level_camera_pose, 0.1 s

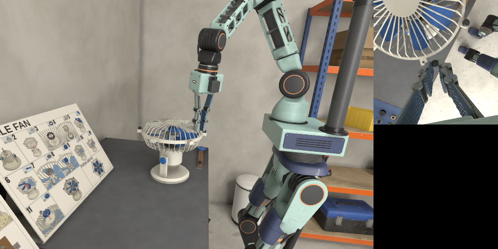R 60 205 763, -5 100 9, 82 -1 58, 13. Base. Camera 449, 2 26 97, 100 -7 0
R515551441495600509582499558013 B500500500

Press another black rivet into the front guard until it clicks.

R510552437495599509584499555000
